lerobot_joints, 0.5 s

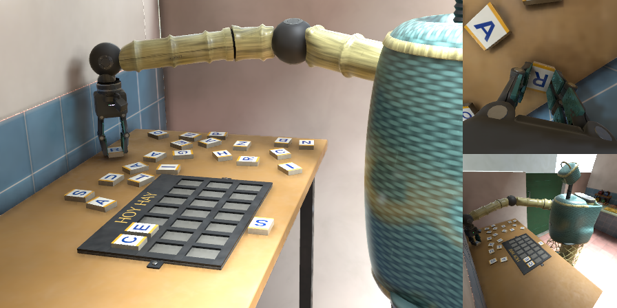R joints 98 9 79 58 102 85 -99, 937 57 28, 0 0 -100, 55 84 0, 39. Torso joints 545. Base. Camera -321 1038 508, 62 -72 -31, -76 -65 -3
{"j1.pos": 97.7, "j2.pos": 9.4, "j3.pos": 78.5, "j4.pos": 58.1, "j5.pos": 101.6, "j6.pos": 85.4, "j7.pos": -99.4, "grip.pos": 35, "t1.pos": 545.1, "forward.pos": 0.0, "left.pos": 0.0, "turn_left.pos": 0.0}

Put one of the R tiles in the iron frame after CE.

{"j1.pos": 100.2, "j2.pos": 11.2, "j3.pos": 80.9, "j4.pos": 67.7, "j5.pos": 101.7, "j6.pos": 87.1, "j7.pos": -98.9, "grip.pos": 29, "t1.pos": 545.3, "forward.pos": 0.0, "left.pos": 0.0, "turn_left.pos": 0.0}
